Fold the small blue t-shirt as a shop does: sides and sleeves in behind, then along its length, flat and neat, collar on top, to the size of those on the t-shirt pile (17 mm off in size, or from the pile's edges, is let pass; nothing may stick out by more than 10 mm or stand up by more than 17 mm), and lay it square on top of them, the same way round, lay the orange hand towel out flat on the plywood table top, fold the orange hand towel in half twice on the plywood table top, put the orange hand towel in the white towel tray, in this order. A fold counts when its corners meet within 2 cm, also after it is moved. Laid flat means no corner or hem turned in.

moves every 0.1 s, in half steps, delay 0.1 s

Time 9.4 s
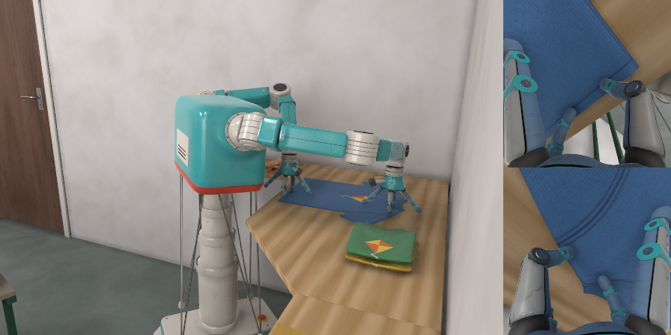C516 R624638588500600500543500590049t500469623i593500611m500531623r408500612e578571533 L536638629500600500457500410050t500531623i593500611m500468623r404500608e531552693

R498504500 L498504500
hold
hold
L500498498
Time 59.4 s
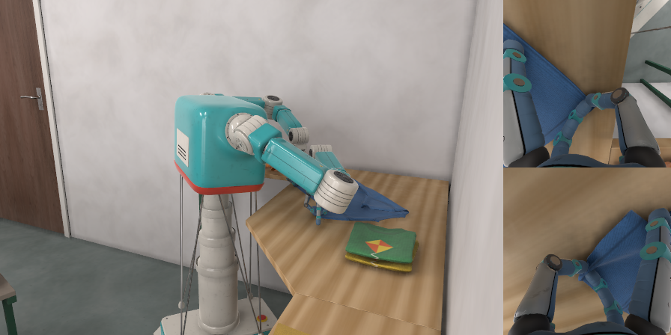C516 R558641579500600500599500485000t500492616i590500613m500506614r409500613e557594507 L549641657500600500405500469000t500506616i591500612m500498613r409500613e523568722

R504498500i494500504r506500504 L506498500i494500504r506500504
R502498498t500515491i496500503m500481487r506500504 L504498500t500485491i494500504m500518487r506500504
R502498498t500516490m500479486r505500503 L504498500t500484489i494500504m500519485
R502498498t500518489i497500501m500478485r505500503 L504498502t500483489i494500503m500520485r505500503
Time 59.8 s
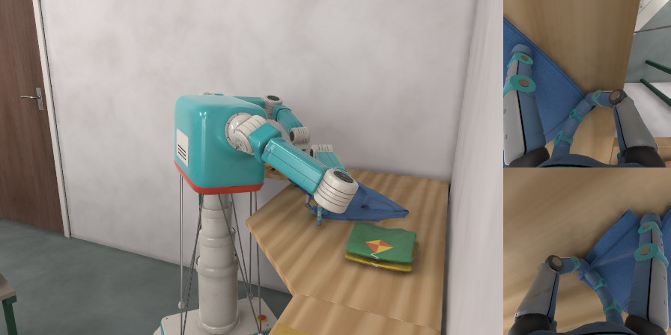C516 R559641579500600500599500485000t500491619i585500617m500505615r415500617e557594507 L550641657500600500405500469000t500506618i585500617m500499615r415500618e523568722

Rt500520487i499500500m500477483 Lt500483489i494500503m500520486
Rt500520487i499500500m500477483r504500502 Lt500485491i494500503m500517489
Rt500521486i496500502m500476481 Lt500483489i494500503m500519486r502500501
Rt500521485i494500503m500475480r503500501 Lt500480486m500523481
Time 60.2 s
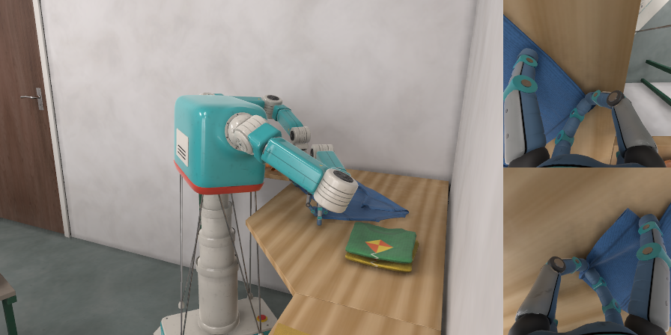C516 R559640579500600500599500485000t500492620i583500618m500505618r420500620e557594507 L550641657500600500405500469000t500506620i580500619m500499617r419500620e523567722

Rm500474479r503500501 Lt500479485m500525479r502500501
R502502500t500521484i496500502r503500501 Lt500479484i496500502
Ri496500502m500473478 Lm500525478
L500504500t500479483
Lr501500500
hold
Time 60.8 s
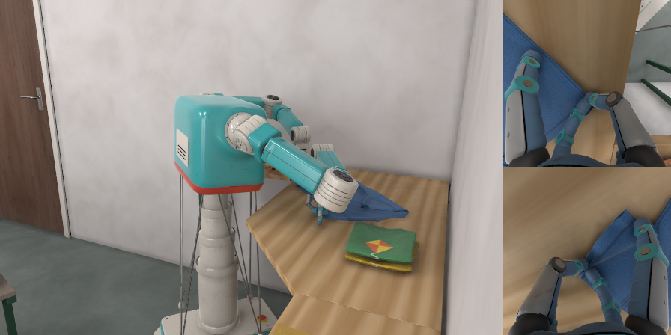C516 R560640579500600501599500485000t500492621i578500621m500506619r424500621e557594507 L550641657501600500405500469000t500505621i578500621m500499618r422500621e523567722

Lr501500500
Lr503500501
hold
R500500498
R500494500498498500500 L500498502
R502486500 L502492502
R504476500500496500500 L504484502
R504466500500492500500 L504476502
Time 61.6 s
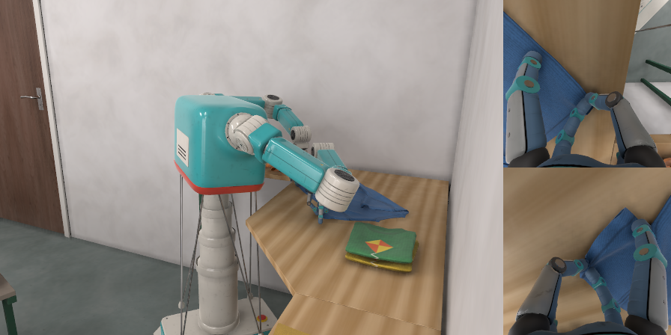C516 R560638579500600500599500487000t500492621i576500622m500505619r424500621e558592507 L551639657500600500405500469000t500505621i576500622m500499618r425500622e523566722

R504462502500492500500 L504472502
R504464504500492500500 L504472502
R504470502500494500500 L504478500t500500502i521500487m500496505r479500487
R502478500500496500500 L502484500
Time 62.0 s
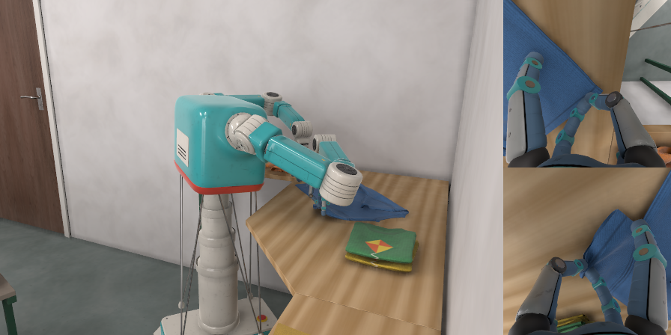C516 R561631580500600500600500492000t500492621i576500622m500505619r424500621e560589508 L552635658500600500405500469000t500505621i576500622m500499618r424500622e523564723

R500488500 Lt500498501m500497504
Lt500496498m500501499
Lt500491495i499500500m500510494r499500499
Lt500488493i495500504m500515491r505500504
Lt500496498i495500504m500505498r506500505
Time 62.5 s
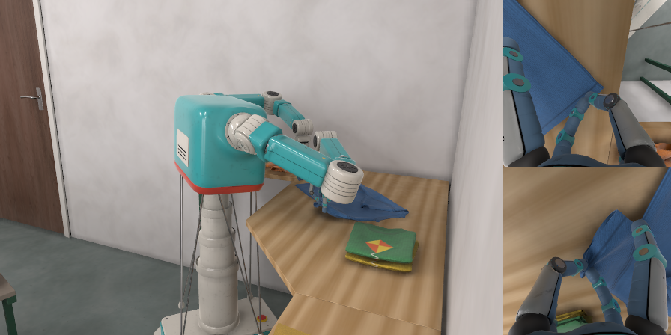C516 R561629580500600500600500493000t500492621i576500622m500505619r424500621e561588508 L552633658500600500405500469000t500505623i593500611m500496622r406500610e523563723

Lt500497498i495500504m500503499r505500504
Lt500498498i495500504r505500503
Li495500504m500503498r502500502
Li496500502m500502498
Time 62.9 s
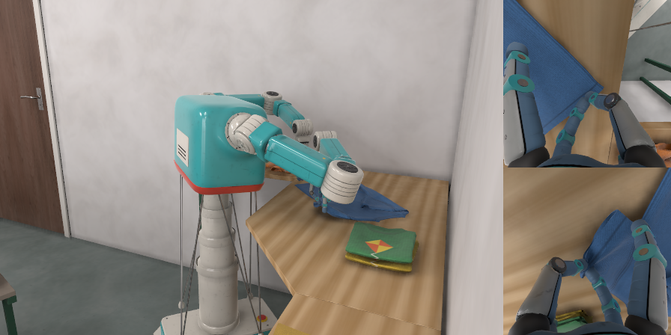C516 R561629580500600500600500493000t500492621i576500622m500505619r424500621e561588508 L552633658500600500405500469000t500506623i588500615m500496622r412500615e523563723

L498500500t500502500i500500499m500497500r498500498
L496502500t500512500i506500495m500486501r495500496
L496502500t500516500i509500493m500480501r493500494
L496502498t500516500i507500495m500482501
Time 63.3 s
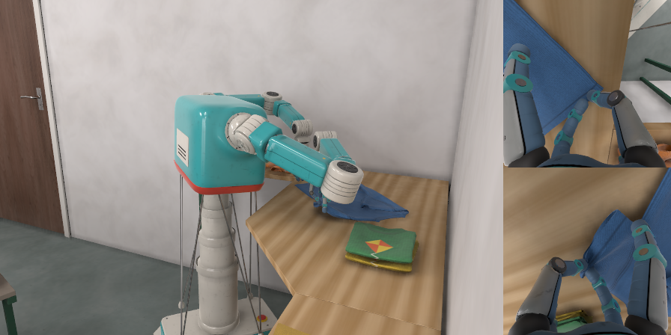C516 R561629580500600500600500493000t500492621i576500622m500505619r424500621e561588508 L552634658500600500405500469009t500512623i589500614m500490622r409500613e523563723

L496502498i505500497
L496504500t500504500i503500498m500495500r498500498
L496504500i502500498m500499500
L496502500i501500499
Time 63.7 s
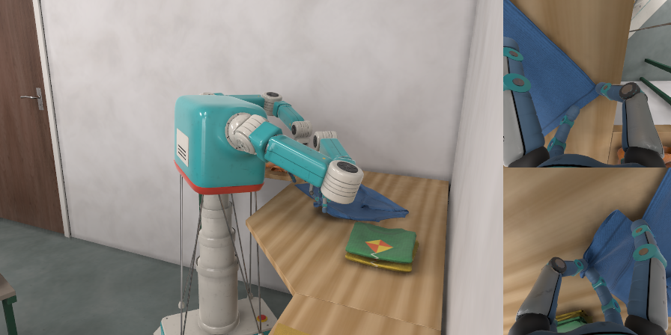C516 R561629580500600500600500493000t500492621i576500622m500505619r424500621e561588508 L551635658500600500405500469036t500525623i595500609m500476623r404500609e523564723

L496502498
L496502500
L496504500
L496504500
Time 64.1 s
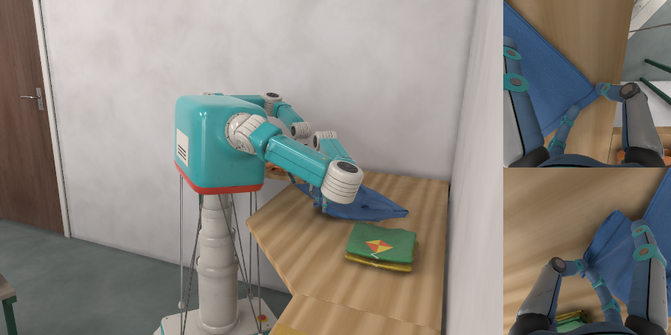C516 R561629580500600500600500493000t500492621i576500622m500505619r424500621e561588508 L551636658500600500405500469035t500525623i596500608m500476623r404500608e523565723

L496506498
L498508498
L498510500
L498510500
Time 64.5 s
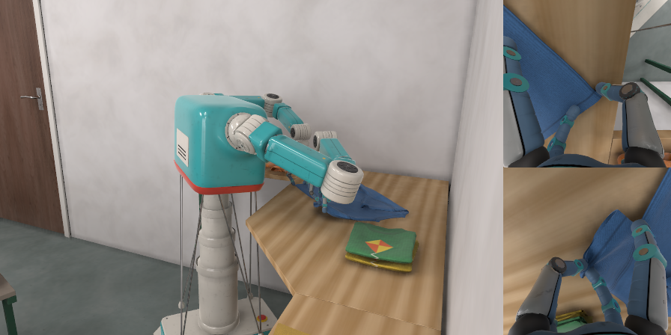C516 R561629580500600500600500493000t500492621i576500622m500505619r424500621e561588508 L550638658500600500405500469035t500525623i596500608m500476623r404500608e523566723

L498510500
L500508500
L498506500
Lm500499501
Lm500498502
